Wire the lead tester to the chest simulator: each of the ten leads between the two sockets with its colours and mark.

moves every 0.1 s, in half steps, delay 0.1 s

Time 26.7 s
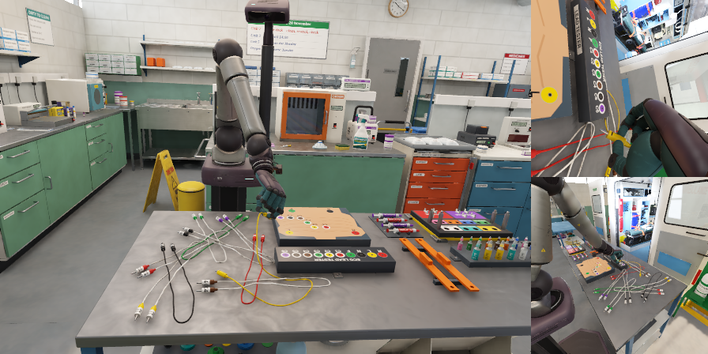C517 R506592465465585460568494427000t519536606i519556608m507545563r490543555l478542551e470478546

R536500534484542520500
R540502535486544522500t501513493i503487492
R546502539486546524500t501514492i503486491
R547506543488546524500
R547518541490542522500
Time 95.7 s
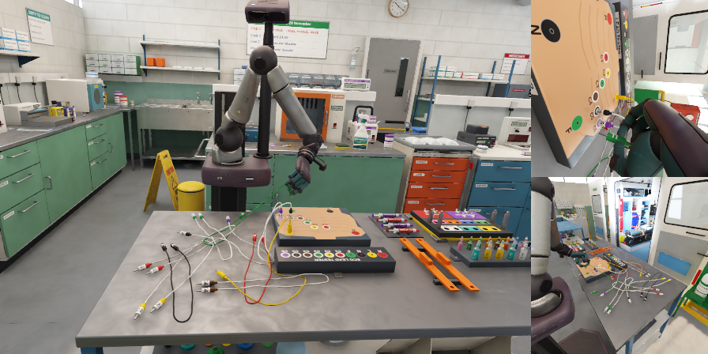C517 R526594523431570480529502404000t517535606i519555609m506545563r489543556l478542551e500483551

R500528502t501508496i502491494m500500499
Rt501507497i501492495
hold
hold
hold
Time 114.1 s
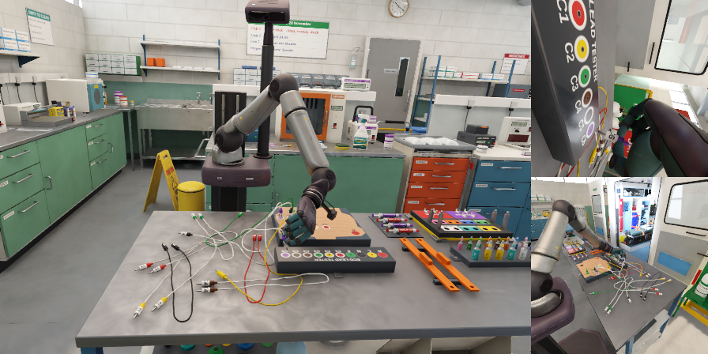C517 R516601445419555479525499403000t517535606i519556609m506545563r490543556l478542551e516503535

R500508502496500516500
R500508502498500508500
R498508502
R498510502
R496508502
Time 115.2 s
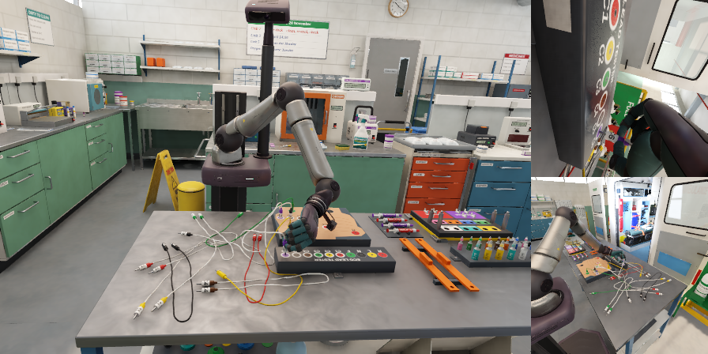C517 R517604445414547478525500403000t517535606i519556609m506545563r490543556l478542551e521510534

R502500502t500509496i501491495
R506500504t501512494i502489493
R504502504
R502504504
R498506504i502488492
R498510504t502513493i503487492
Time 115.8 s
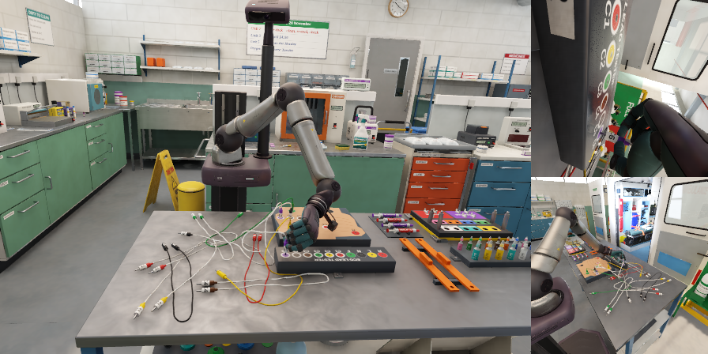C517 R517604446414547478525500403000t516535606i518556609m506545563r490543556l478542551e522511534

R498512506502500496500t502515491i502484489
R498514506502500492500t502517489i501482486
R496514506502500490500t504519488i504480485
R496518506504500490500t504521486i505478482
R498520506t505523484i505476480
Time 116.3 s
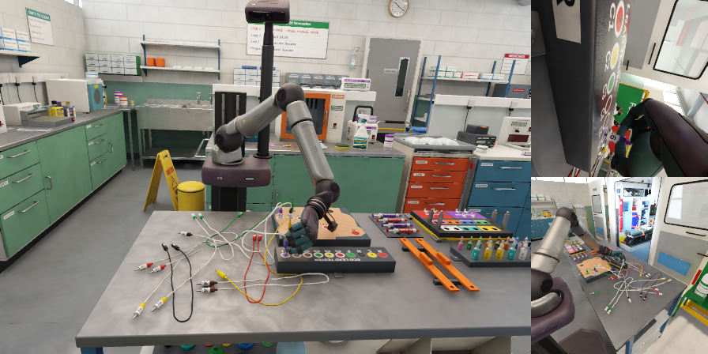C517 R517606446416550478525499403000t515536606i519556609m506545563r490543556l478542551e522511533

R498520504502498496500i506476480
hold
hold
hold
R498506502t506521486i505477482
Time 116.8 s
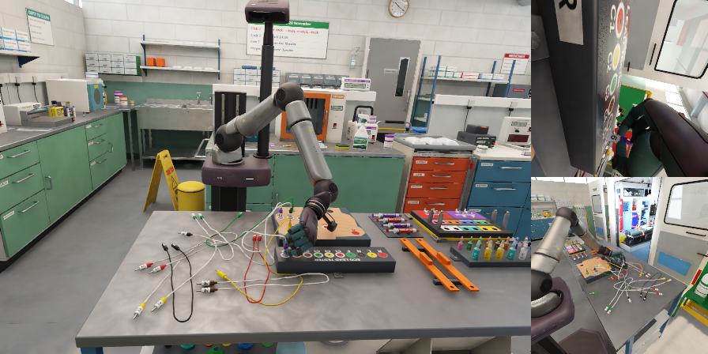C517 R517608446418552478525499403000t514537605i518557609m506545563r490543556l478542551e521511533

R498500500t506517490i505481486
R498494500t505513493i504485490m500500499r500501499
R498490500t504509496i502489493
R498490500t503507496i502491494
Rt502505498i501493496
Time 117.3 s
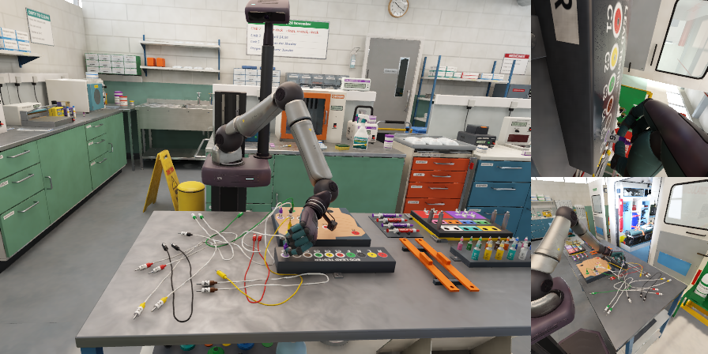C517 R518607446418553478526500403000t516536606i518556609m506545562r490543555l478542550e521510533

Ri501494496m500500501
Rt501505498i501495497
Rt500504498r500500501
Rt500503498i501497498
R500494502t500501499i500499499r500499500
R504488504t500499500i500501500r500500499
R516472508t499497501i499503500e490490500
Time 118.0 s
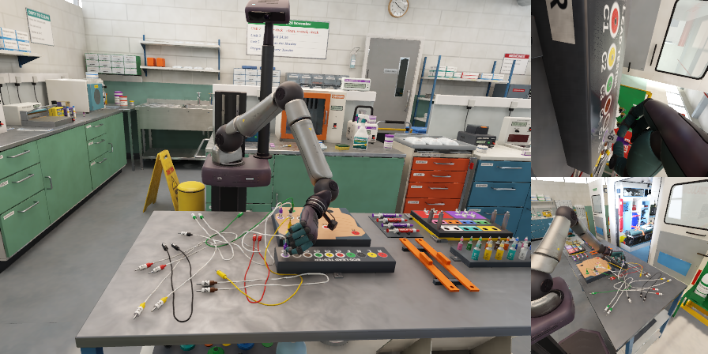C517 R518607445418552478526500403001t517535606i519556609m506545563r490543556l478542550e521510533

R524454512502500498500t499495501i499505500e482476506
R514430516514490488500t500492501i499510499m500499505r500500503l500499503e450436519
R494416524526478478500t500496500i499507499m500499506r500499503
R464424530538468468500t501499499m500500506r500498507l501498506
R448448533544466465500m500500506r500499503l501499503
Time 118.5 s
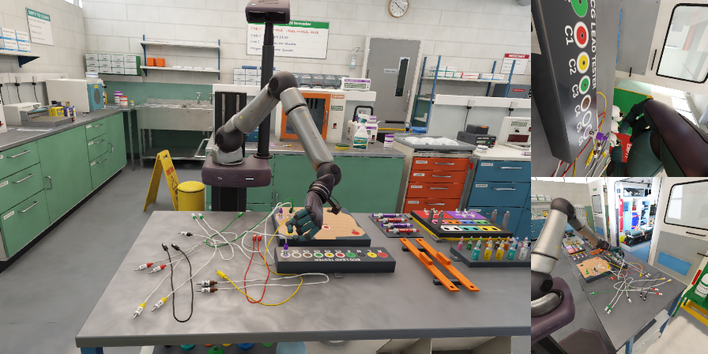C517 R521595448422559478531505405012t517527607i517565608m506544567r490543558l478541553e512499537

R444470529542468469500m500500505r500497504
R450482525538472474500m500499504r500498504l500500502
R458490521534476480500m500500502
R462492516532480484500
R464494514532482486500m500500501r500501501l500500502
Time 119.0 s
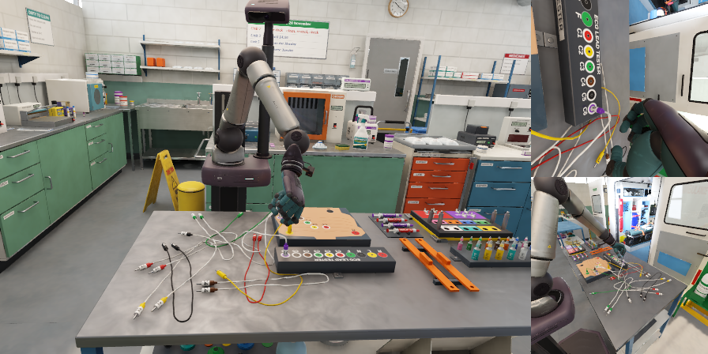C517 R511589454442579483555524420011t518528606i517566608m506544573r490539564l478540557e486483541

R464494514532482488500r500501501
R462496516534480490500
R462496518536476490500
R456496521542472491500l501499501
R450498523546468493500
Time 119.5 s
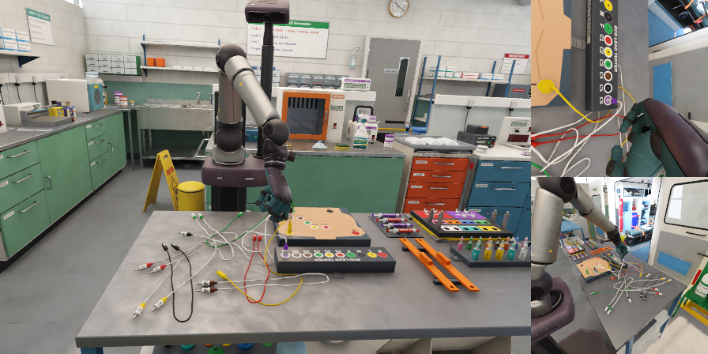C517 R503588457450587497569537437011t518528606i517566608m506543574r490540566l478540559e469483536

R440500527552462495500
R432500533554456497500
R426502537554448499500
R423504541550442499500
R421506543544438497500
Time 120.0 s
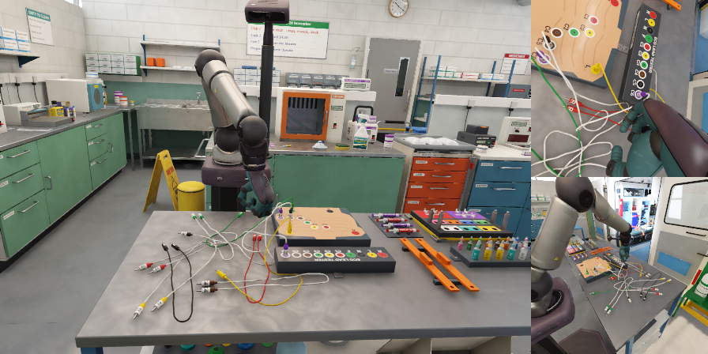C517 R490588464450585515583552479011t518528606i517566608m506543574r490540566l479539560e454489528

R421508543540434495500
R423512543536434490500e452536477
R425514541534434486500e452538479
R427518541534434482500
R428520539536434482500
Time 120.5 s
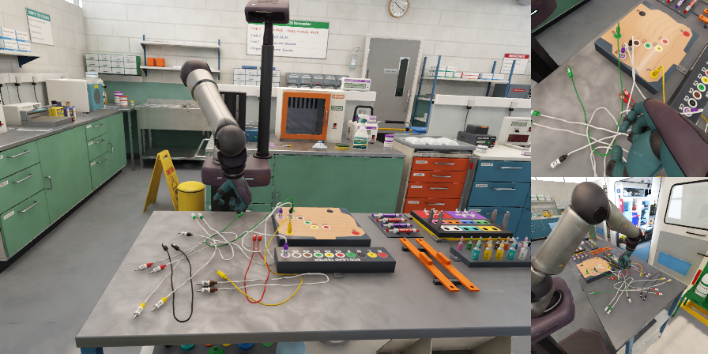C517 R473590472446583514581546537011t518528606i517566608m506543574r490540566l479539560e443497522

R430528537538436482500
R432534535540438482500
R434546535542440483500
R438556535540442486500
R446566531536450490500
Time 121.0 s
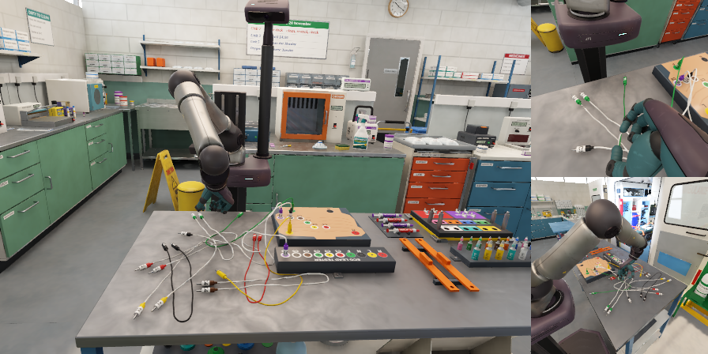C517 R456598481452586515552515584011t518528606i517566608m506543574r490540566l479539560e434509515

R456570525530458494500
R470566516522472498500
R482554510512484500500
R490532506
R496514504
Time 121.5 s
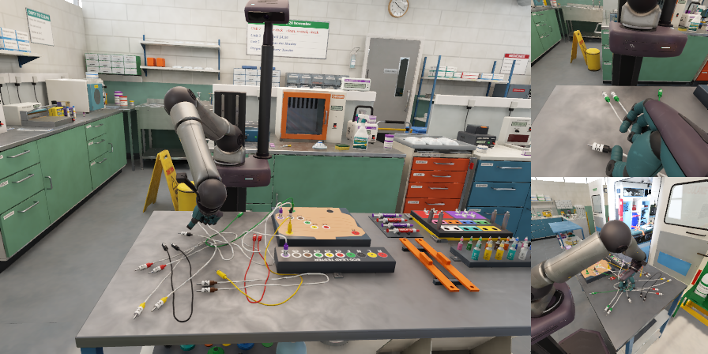C517 R448611484451585518529496595011t518528606i517566608m506543574r490540566l479539560e434518510

hold
hold
hold
hold
R486510504500498500500
R474520506
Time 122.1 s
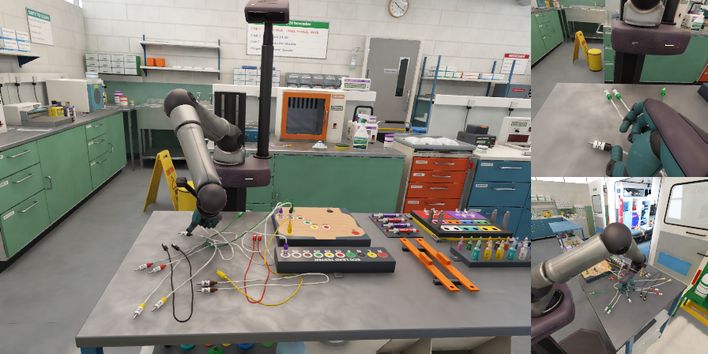C517 R448613485450585518529496596011t518528606i517566608m506543574r490540566l479539560e434519509

R468534508500496500500
R472540508500496500500e484528494
R480538506
R490530504500498500500
R496516502
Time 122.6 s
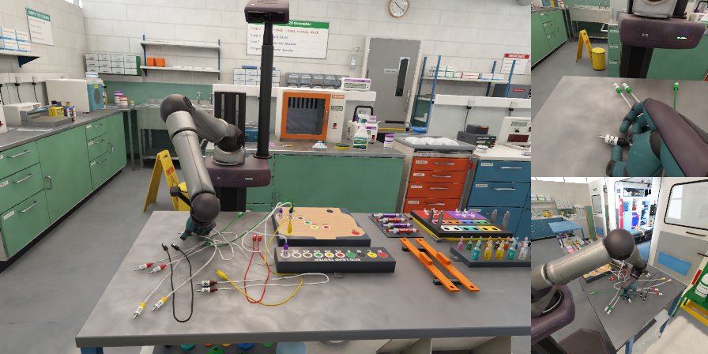C517 R443621486450585517526496596011t518528606i517566608m506543574r490540566l479539560e431523508

hold
R498504504
Rt499499501
hold
Rt498499501
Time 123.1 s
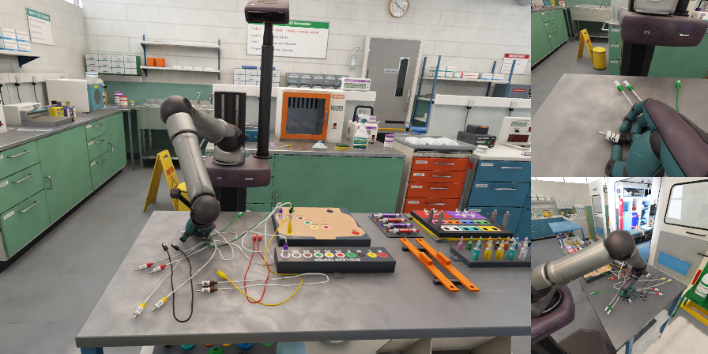C517 R442622486450585517526496597011t518528606i517566608m506543574r490540566l479539560e431524508

Rt499504501i501495500
hold
Ri501495500
Rt499503500i501495500
Ri500495500
Ri500495500
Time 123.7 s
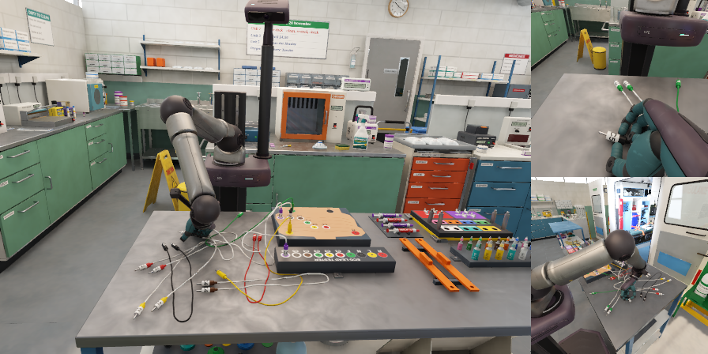C517 R442622486449585517526497597003t519533606i519559608m506543574r490540566l479539560e431524508

Rt499502501i500499500
Rt499502499i501496498m500500499l500500499
Rt499506497i501493496m500500497r500500497l500500498
Rt500509496i502490495l501500497
Rm500500497r500500497
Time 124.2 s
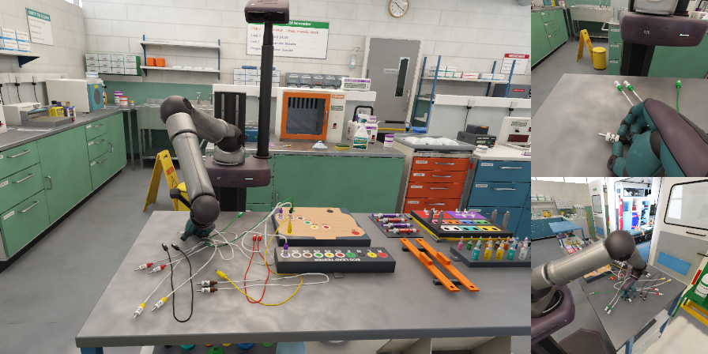C517 R442622486450585517526496597001t519534605i519556607m507543572r490540564l479539558e431524508

R500502502m500500497r500500497l501501497
Rt500509496i501491495m500500497r500500497
Rm500500497r500500497l500500498
Rm500500497r500500497l500500498
hold
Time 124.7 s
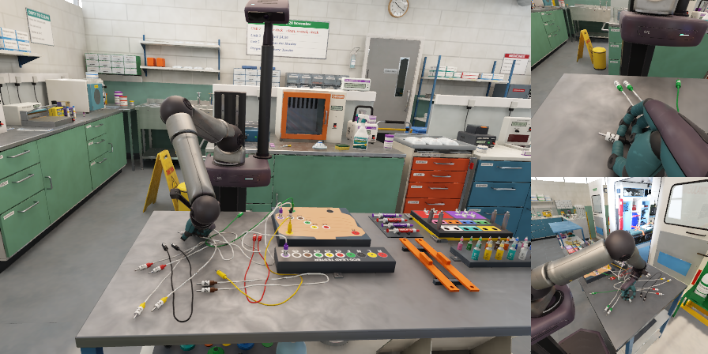C517 R442622486450585517526496597000t519535606i520555608m507544567r490540560l479539554e431524508

Rt500511495i501489494m500500497r500501497l500501498
R500494502t500515492i501486491m500500497l500501498
R500484502i502485491
R502462502498500500500t500514493i502487492m500501498r499501499l500501499
R504438500496504500500t501509496i501491495l500501499
R516410494486520502500t500507497i500493496m500501499r499501499
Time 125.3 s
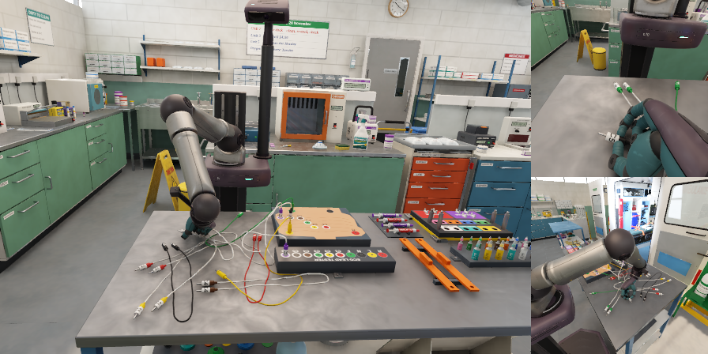C517 R443620486450585517526496597000t518535606i520555608m507544564r490541557l479541552e431523509

R528392486474538504500r500501499l500501499
R542390479464552508500t501507496r500502499
R550402475460560510500t501508496i501492496
R558418473460562514500i501493496
R560432471460564516500i502492496
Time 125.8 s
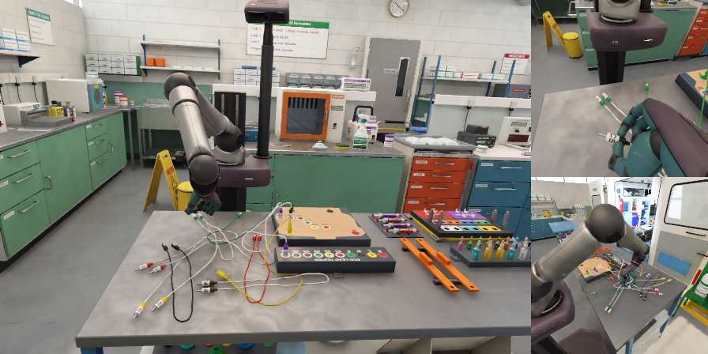C517 R451596481450586513555520581001t518534606i519555608m507545563r490543556l478542551e434503521

R566444467462564518500t501510495i502491495e528456528
R570454465464566518500t501508496i502492496
R576462461466568516500i501493496
R577468459468568514500i500492496
R579474457468568510500i500492495
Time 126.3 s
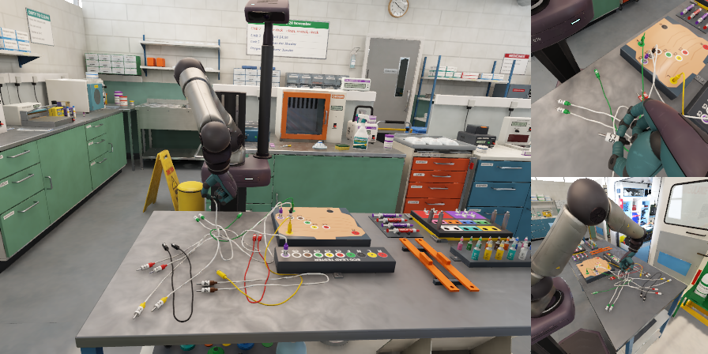C517 R465585475446583515580545540001t518534606i520555608m507545563r490543556l478542550e440495526

R581480457466568506500t501510495i501491495
R583484457462568502500t501508496i501492496
R583488457458564499500t501510495i502491495
R581492459452560497500t501511494i502489494
R578498463446554497500t502513493i503488492
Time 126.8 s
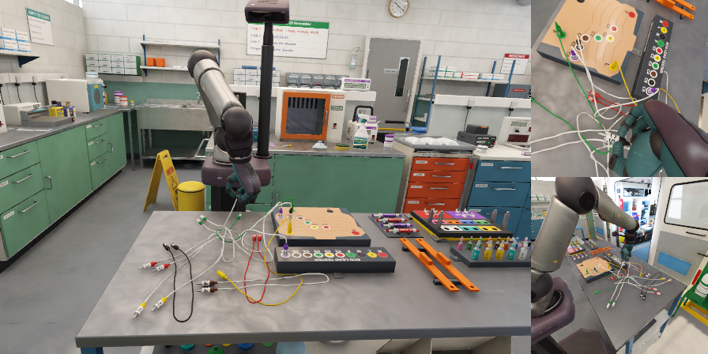C517 R484581465452585520584552482000t518534606i519555608m507545563r490543556l478542550e450489530

R570502469446546499500t502515492i502487491
R562504475448540503500t503516491i501485490
R554504479452534505500t502516491i503486491
R548506481458528507500
R540506486464524508500
